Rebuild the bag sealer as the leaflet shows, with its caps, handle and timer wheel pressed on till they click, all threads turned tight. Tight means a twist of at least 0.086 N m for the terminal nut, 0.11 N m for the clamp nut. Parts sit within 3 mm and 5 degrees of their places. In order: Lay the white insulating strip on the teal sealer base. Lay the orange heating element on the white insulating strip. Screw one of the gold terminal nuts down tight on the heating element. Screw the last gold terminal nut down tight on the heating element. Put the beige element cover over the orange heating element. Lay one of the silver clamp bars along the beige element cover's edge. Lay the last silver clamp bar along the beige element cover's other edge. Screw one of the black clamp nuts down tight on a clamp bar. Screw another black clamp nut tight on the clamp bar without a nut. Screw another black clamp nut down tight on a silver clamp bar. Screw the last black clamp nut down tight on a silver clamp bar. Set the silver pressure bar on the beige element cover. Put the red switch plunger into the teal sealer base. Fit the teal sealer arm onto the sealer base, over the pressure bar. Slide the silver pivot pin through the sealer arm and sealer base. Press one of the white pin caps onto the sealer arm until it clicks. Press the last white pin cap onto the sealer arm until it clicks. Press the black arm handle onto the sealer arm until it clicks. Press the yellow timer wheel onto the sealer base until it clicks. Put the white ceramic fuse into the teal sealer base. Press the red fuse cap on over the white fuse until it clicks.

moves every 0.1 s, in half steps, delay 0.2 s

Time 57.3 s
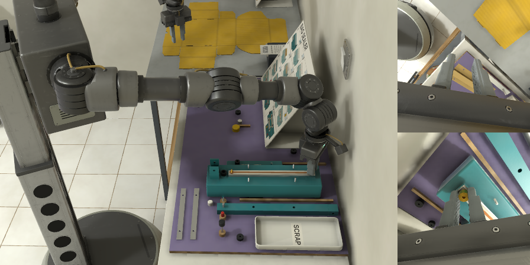C540 R572768517500600500441500419015e506689519 L465746685500600500589500545028e416642703

hold
R496500501501500502510
R496500501501500502507
hold
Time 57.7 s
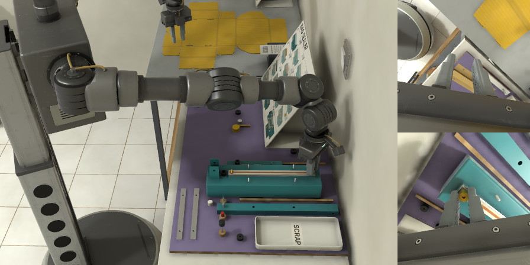C540 R572768517501600500435500424015e506689519 L465746685500600500589500545028e416642703

hold
R502500499500472500500
R502500499500424500500
R500498500500388500500
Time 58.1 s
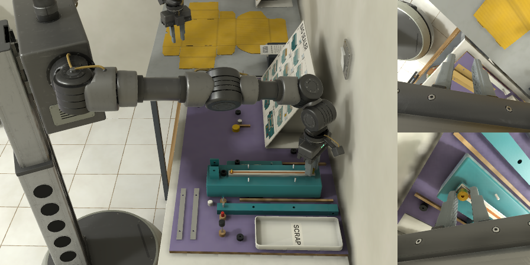C540 R572768517500600500436500423022e506689519 L465746685500600500589500545028e416642703

R500498500500376500500
R500498500500376500500e504476483
R499500498500376500500e502492493
R498500501500374500500e499500498
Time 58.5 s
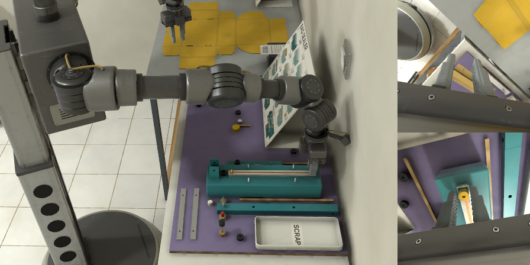C540 R572768517500600500508500400022e507683515 L465746685500600500589500545028e416642703

R500500500500374500500e500502500
R500500500500374500500e500504503
R500500500500374500500e498502501
R498500501500376500500e500498500
